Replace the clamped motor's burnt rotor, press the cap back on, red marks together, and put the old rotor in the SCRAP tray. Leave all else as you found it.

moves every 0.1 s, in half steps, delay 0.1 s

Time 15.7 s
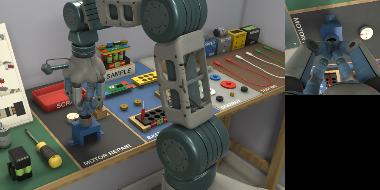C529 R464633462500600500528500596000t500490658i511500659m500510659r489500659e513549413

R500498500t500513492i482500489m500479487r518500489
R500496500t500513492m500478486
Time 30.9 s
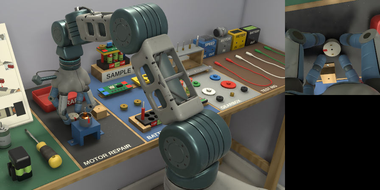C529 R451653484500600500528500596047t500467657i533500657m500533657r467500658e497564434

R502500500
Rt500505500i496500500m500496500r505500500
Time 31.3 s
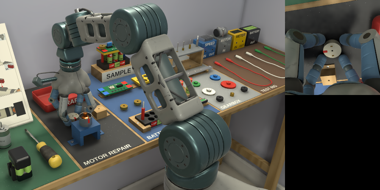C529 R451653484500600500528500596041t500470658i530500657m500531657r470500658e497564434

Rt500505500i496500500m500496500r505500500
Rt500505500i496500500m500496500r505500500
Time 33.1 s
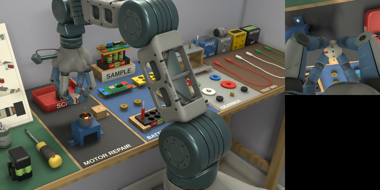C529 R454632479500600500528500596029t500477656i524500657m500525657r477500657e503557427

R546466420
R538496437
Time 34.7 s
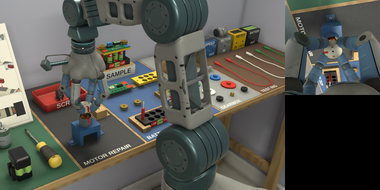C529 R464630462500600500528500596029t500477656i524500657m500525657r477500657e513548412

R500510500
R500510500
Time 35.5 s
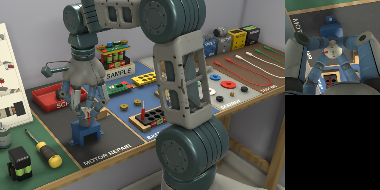C529 R464634462500600500528500596029t500477656i524500657m500525657r477500657e512549413

hold
R500504500
R500508500
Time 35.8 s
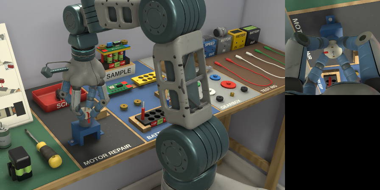C529 R464635462500600500528500596029t500477656i524500657m500525657r476500657e512549413

R500512500
R500514500
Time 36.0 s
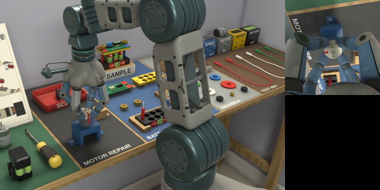C529 R464635462500600500528500596029t500477656i524500656m500525657r477500657e512549413

R500514500
hold
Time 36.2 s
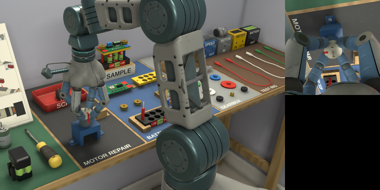C529 R464635462500600500528500596029t500477656i524500656m500525656r477500657e512549413

hold
R500516500t500529482i455501465r546501464
R500518500
R500522500t500531480i455500466m500455466
hold
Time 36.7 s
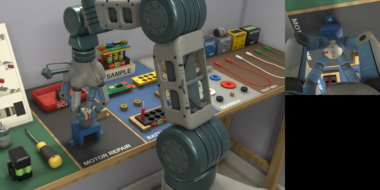C529 R464635462500600500528500596029t500477656i524500656m500525656r477500657e512549413

R500522502
hold
hold
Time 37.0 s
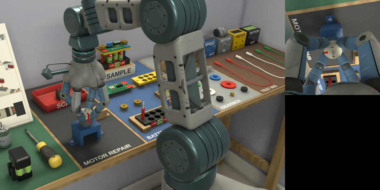C529 R464636462500600501528500596029t500477656i524500656m500525656r477500657e512549413

R500516500
R500508500
R500502500
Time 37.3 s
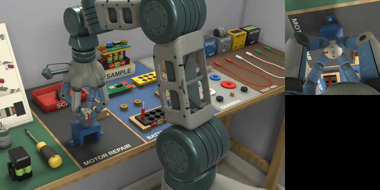C529 R464635462500600500528500596029t500477656i524500656m500525656r477500657e512549413

R500498500
R500496500
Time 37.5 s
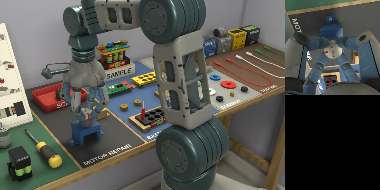C529 R464635462500600500528500596029t500477656i524500656m500525656r477500657e512549413

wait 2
R500498500t500517491i474500486m500474486r526500485
R500500502t500501500i501500500m500501500r501500500
Rt500498500i502500500m500502500r498500500
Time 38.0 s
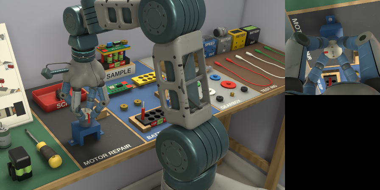C529 R464635462500600500528500596030t500477656i525500657m500525657r476500657e512549413

R500494500t500496500i504500500m500504500r496500500
R500474500t500489500i510500500m500510500r489500500
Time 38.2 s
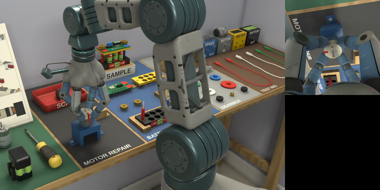C529 R464635462500600500528500596034t500475657i527500657m500528657r474500658e512549413

R502454498503500505500t500474500i524500500m500524500r474500499
R505444495514500512500t500478501i520500501m500520501r478500500
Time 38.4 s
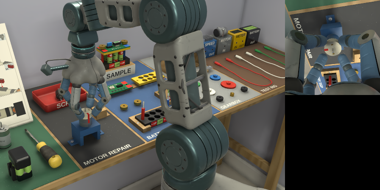C529 R464631462500600500528500596045t500469657i532500657m500532657r469500657e513549412

R512444490521500521500t500487500i514500500r486500500
R519446481526500526500t500497500
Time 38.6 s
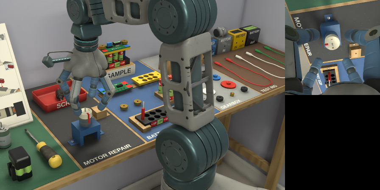C529 R464625462494600507529495596076t500452657i546500658m500547658r452500657e517547408

R526446474526500526500
R534444463527500524500
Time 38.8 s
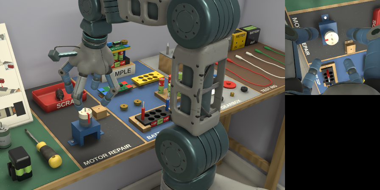C529 R467620460483597517529489595079t500451657i549500657m500549658r451500657e524545400

R541446458527500524500
R540456462523500522500
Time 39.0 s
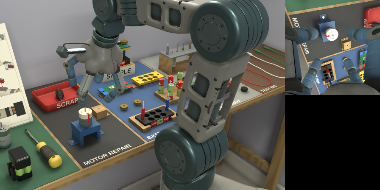C529 R470613456474593526531482593080t500451657i549500657m500549658r451500658e534546389

R531468468517500519500
R517484482511500510500
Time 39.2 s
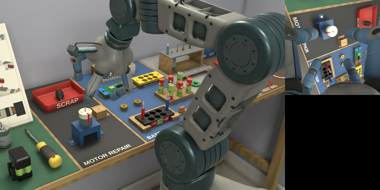C529 R475608451465587535533476591080t500451657i549500657m500549658r451500658e546552375

R507494495504500503500
hold
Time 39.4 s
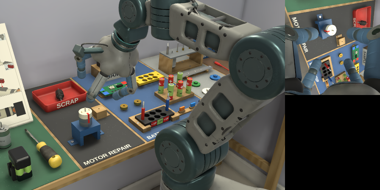C529 R476607450464586537533475591080t500451657i549500657m500549658r451500658e547553373

hold
hold
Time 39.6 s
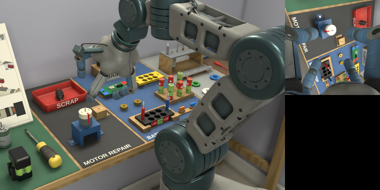C529 R475607451464586537533475591080t500451657i549500657m500549658r451500658e547553373

hold
hold
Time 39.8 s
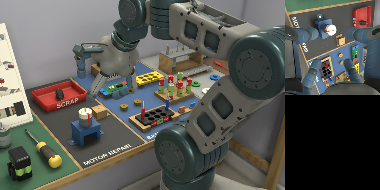C529 R475607451464586537533475591080t500451657i549500657m500549658r451500658e547553373

hold
hold
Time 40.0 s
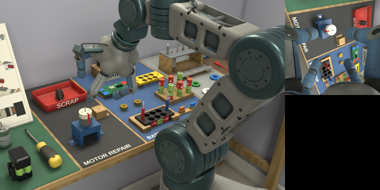C529 R475607451464586537533475591080t500451657i549500657m500549658r451500658e547553373

hold
hold
